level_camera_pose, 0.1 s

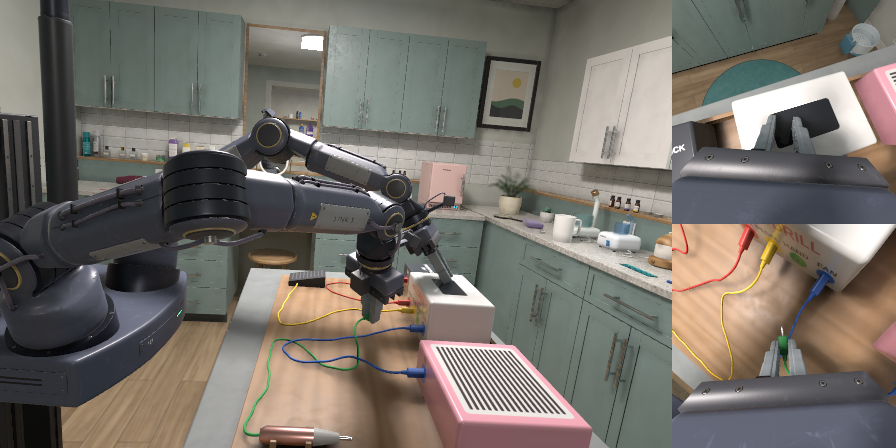R 94 323 777, 6 93 35, 64 23 -73, 12. L 268 271 900, 55 81 -20, -34 0 -94, 23. Base. Camera 1249, 1 19 98, 100 -8 0
R524581444506593535564523427012 L567568475555581480466500406023 B500500500

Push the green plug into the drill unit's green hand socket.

R531580452514591539536532413000 L567570475554582480466500406024
